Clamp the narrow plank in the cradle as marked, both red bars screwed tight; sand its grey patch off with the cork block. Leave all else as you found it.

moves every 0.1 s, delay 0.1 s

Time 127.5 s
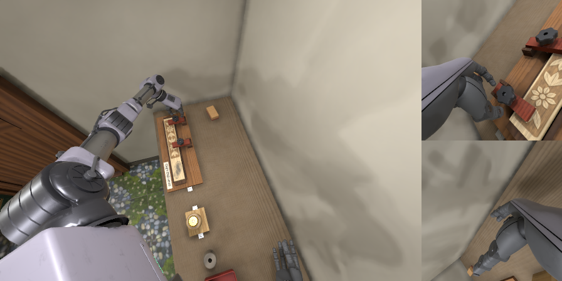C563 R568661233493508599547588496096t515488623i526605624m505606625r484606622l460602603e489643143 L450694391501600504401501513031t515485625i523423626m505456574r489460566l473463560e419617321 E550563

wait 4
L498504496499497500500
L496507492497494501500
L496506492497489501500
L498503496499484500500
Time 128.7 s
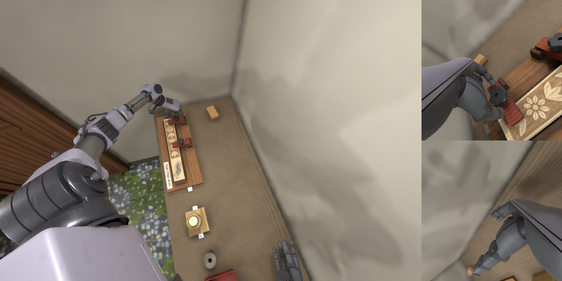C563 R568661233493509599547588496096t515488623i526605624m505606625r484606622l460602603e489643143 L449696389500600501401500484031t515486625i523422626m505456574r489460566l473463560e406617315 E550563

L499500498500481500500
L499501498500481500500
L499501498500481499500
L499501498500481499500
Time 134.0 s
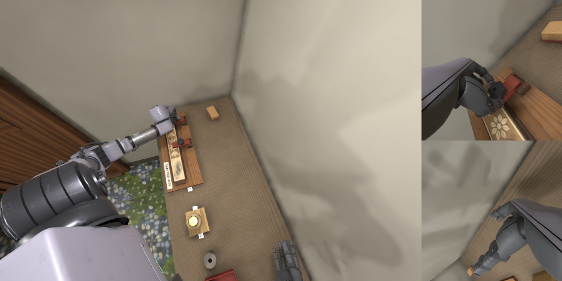C563 R568661233493508599547588496096t515488623i526605624m505606625r484606622l460602603e489643143 L445697385501600500505500400015t521470623i523426625m505455562r488457556l472460551e400630294 E550563

hold
Lt499500500i500500499
Lt499501500i500501500
Lt499506500i500497500m500500501
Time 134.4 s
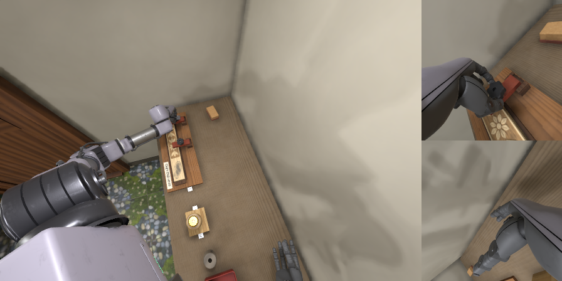C563 R568661233493508599547588496096t515488623i526605624m505606625r484606622l460602603e489643143 L446697385501600500503500400018t521472624i523423625m505455562r488457556l472460551e400630294 E550563

Lt496515500i501492500m500501505r500502504l500501504
Lt496517501i501488500m500501506r500503506
Lt496514501i501491500m500500506r500503507l500501504
Lt497507500i500497500m500500506r500501506l500501504
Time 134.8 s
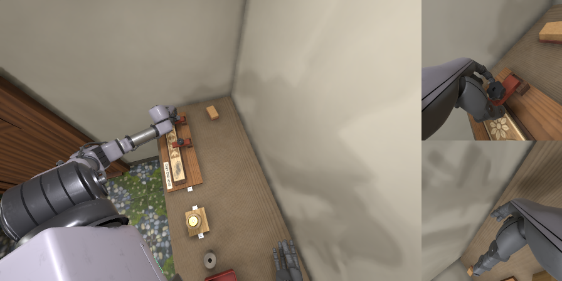C563 R568661233493508599547588496096t515488623i526605624m505606625r484606622l460602603e489643143 L446697385501600500502500400037t518487624i524413626m505456567r489460561l472461554e399630294 E550563

Lt498503500i500502500m500500505l500501504
L500498500i500503500m500501504l500501504
L500493500i500503500l500501502
L500487500i500502500m500500501
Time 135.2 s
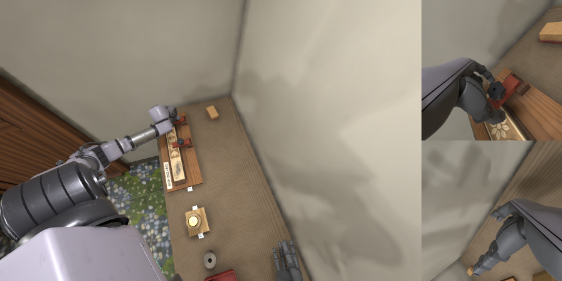C563 R568661233493509599547588496096t515488623i526605624m505606625r484606622l460602603e489643143 L446697385501600500502500400042t515492624i524414626m505457573r489460565l473462559e399629294 E550563

L499481500
L499480500
L500483500
L501489500
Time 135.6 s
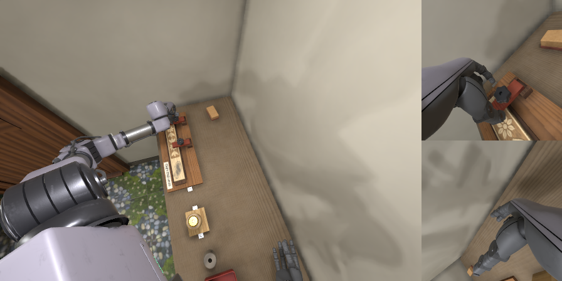C563 R568661233493508599547588496096t515488623i526605624m505606625r484606622l460602603e489643143 L445689385501600500502500400041t515492625i524415626m505456574r489460565l473462559e395624297 E550563

hold
hold
hold
Li500499500m500500501
Lt500505501i501494501m500499512
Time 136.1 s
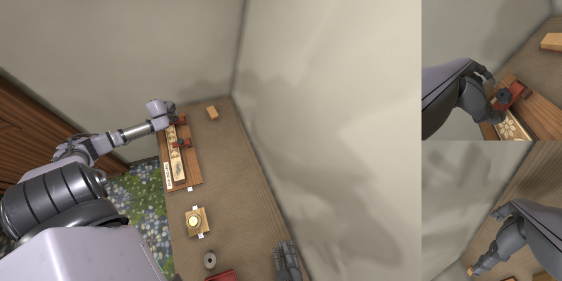C563 R568661233493508599547588496096t515488623i526605624m505606625r484606622l460602603e489643143 L446687385501600500502500400041t515492625i524415626m505456574r489460565l473462559e393622298 E550563

Lt500512500i501490501m500490532
Lt500517499i502484499m500461546
Lt500515498i501486498m500441537
Lm500456517
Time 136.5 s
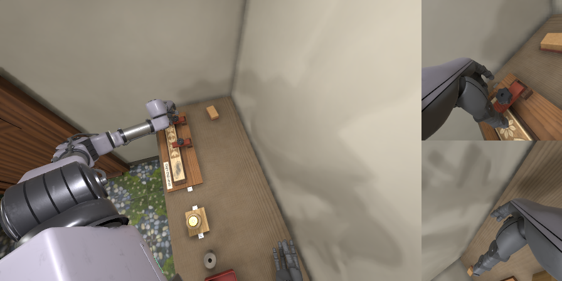C563 R568661233493508599547588496096t515488623i526605624m505606625r484606622l460602603e489643143 L446687385501600500502500400064t515503625i525404626m505445608r489460565l473462559e393622298 E550563

Lm500475502
Lm500489499
hold
L501500500500501501500t500497501i500503501m500506500
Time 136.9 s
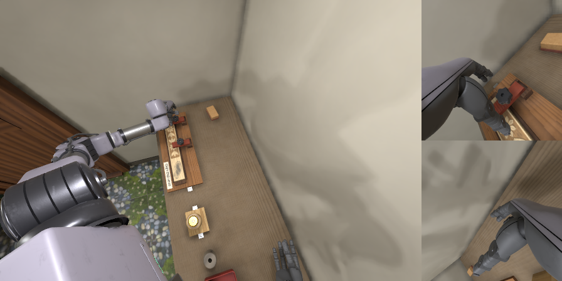C563 R568661233493508599547588496096t515488623i526605624m505606625r484606622l460602603e489643143 L446687385501600500502500400096t515512623i526394624m505395625r489460565l473462559e393622298 E550563

L504500501500503501500t500493501i499506501m500512500
L510500503500505502500t500491501i499509501m500511500
L517501505500509504500i499507500m500503500
L524501507501512506500t500495500m500502500
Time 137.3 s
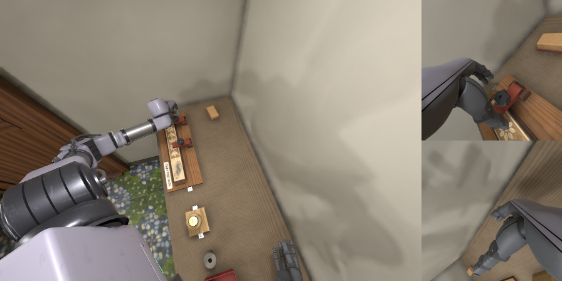C563 R568661233493508599547588496096t515488623i526605624m505606625r484606622l460602603e489643143 L447687385500600500498500400087t515506624i525401626m505405625r489460565l473462559e395623298 E550563

L529502508501515508500t500498500m500501500
L532502508502517508500t500492501i500502500m500505500
L532501508502517508500t500498500i500501500m500501500
L531502508503517508500t500497500i500501500m500501500
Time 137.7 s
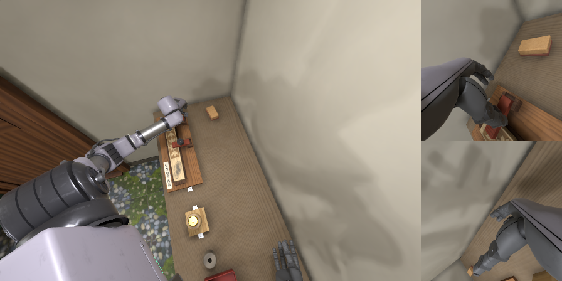C563 R568661233493508599547588496096t515488623i526605624m505606625r484606622l460602603e489643143 L460688389489599503475500403076t515498625i525406626m505409625r489460565l473462559e408633298 E550563

L532502509503517508500t500502500i500501500m500498500
L532502508504517508500t500501500
L533501508505517508500
L531502508505517507500
